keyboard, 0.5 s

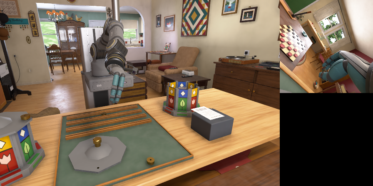R -74 163 440, -16 87 -47, 26 -42 -87, 17, tips 12 24 104, 18 54 105, 3 55 105. Base. Camera 381, -1 32 95, 100 2 0

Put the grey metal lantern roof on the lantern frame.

> a42 r7 w28 i18 e7 l10 x1
